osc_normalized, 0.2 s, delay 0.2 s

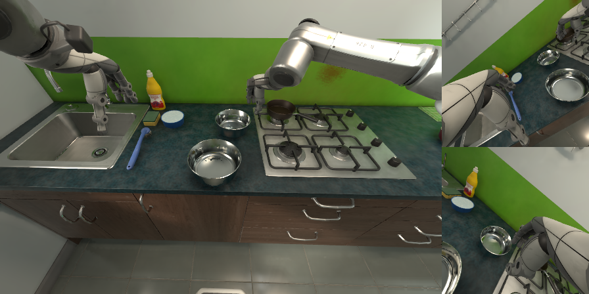R 691 -101 235, 16 4 -99, 97 19 16, 45, tips 14 19 134, 25 80 135, 6 81 135, -11 83 131. L 460 237 353, 0 0 -100, -100 0 0, 104, tips 9 10 133, 25 -112 135, 6 -113 135, -11 -113 131. Camera 138 3 563, 71 2 -70, 3 -100 0

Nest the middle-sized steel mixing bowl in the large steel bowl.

[0.112, 0.076, -0.137, 0.001, -0.073, 0.075, 0.14, 0.003, -0.014, 0.004, 0.000, 0.015, 0.005, 0.000, 0.000, 0.000, 0.000, 0.000, 0.000, 0.000, 0.002, 0.000, 0.000, 0.000, 0.000, -1.00, 0.000, 0.000, 0.000, 0.000, 0.000, 0.000, 0.000, 0.000, 0.000, 0.000, 0.000, 0.000]
